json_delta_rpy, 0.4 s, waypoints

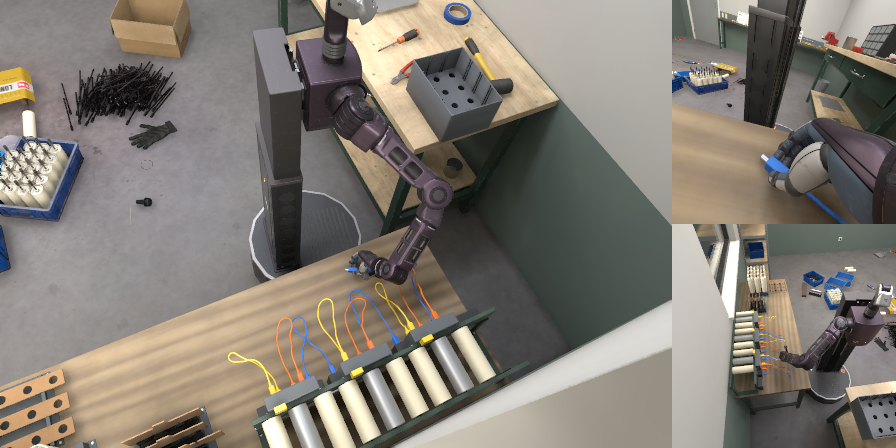R 52 -408 765, -42 2 -91, 6 100 0, 11, tips 13 26 104, 20 52 105, 5 48 105, -8 34 54, -18 33 49. Base. Camera -287 -989 2232, 19 45 -87, 96 -26 8

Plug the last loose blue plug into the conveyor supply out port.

{"arm": {"position": {"x": 6.1, "y": 3.5, "z": 25.0}, "rotation": {"roll": -0.1, "pitch": 0.5, "yaw": 0.5}, "grip": 0.00, "thumb": {"thumb_x": 0.1, "thumb_y": 13.3, "thumb_z": -4.1}, "index": {"index_x": -0.8, "index_y": -7.7, "index_z": -2.9}, "middle": {"middle_x": -0.2, "middle_y": -7.5, "middle_z": -3.8}, "ring": {"ring_x": 0.0, "ring_y": 0.0, "ring_z": -2.9}, "little": {"little_x": 0.9, "little_y": 0.0, "little_z": -2.5}}, "base": {"forward": 0.8, "left": 0.1, "turn_left": 0.0}}
